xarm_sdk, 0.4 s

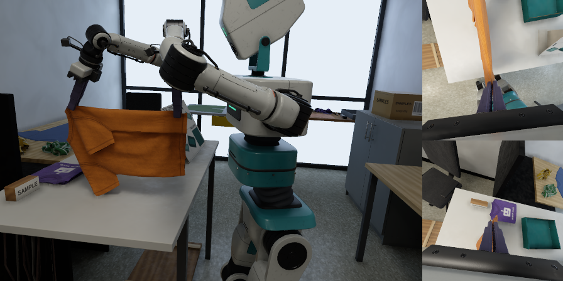R 680 -123 324, 42 -28 -87, -27 -95 17, 4. L 327 -22 319, -5 -17 -98, -27 -95 18, 4. Base. Camera 377 981 480, -16 -96 -24, -99 15 4
right.set_servo_cartesian([680.4, -122.7, 324.2, 168.9, -28.0, -10.9])
right.set_gripper_position(26)
left.set_servo_cartesian([327.0, -22.0, 319.2, 169.8, 0.3, -16.2])
left.set_gripper_position(27)
base.move(0.0, 0.0, 0.0)

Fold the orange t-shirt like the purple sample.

right.set_servo_cartesian([680.4, -122.8, 324.2, 168.8, -28.0, -10.8])
right.set_gripper_position(0)
left.set_servo_cartesian([326.9, -21.9, 319.2, 169.8, 0.3, -16.2])
left.set_gripper_position(0)
base.move(0.1, 0.0, 0.0)
